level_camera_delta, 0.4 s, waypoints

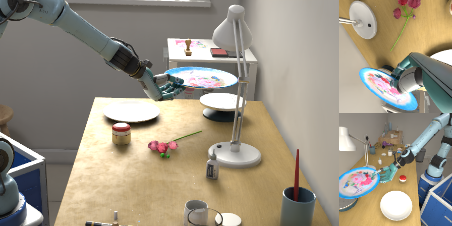R 55 565 1713, 83 2 56, 6 99 -13, 0, tips 19 47 147, 26 65 149, 5 64 148, -15 59 144, -33 62 130. Camera 727, 1 37 93, 100 -3 0

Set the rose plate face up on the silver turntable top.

R573535527502481498501t502526489i497484493m500494498r501495498l500500500
